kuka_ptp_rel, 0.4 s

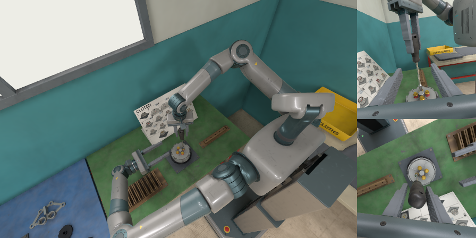R joints 126 -15 -107 90 128 -68 124, 427 222 269, 0 0 -100, 53 85 0, 44. L joints 41 84 -62 101 -6 76 -110, 431 348 231, -5 -100 -3, -100 5 0, 70. Torso joints 712. Base. Camera -1 473 1065, 53 -30 -80, -57 -82 -8

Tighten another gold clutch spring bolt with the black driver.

R: PTP_REL {A1 -6.69, A2 1.48, A3 6.79, A4 0.19, A5 -7.82, A6 -6.99, A7 -44.83}
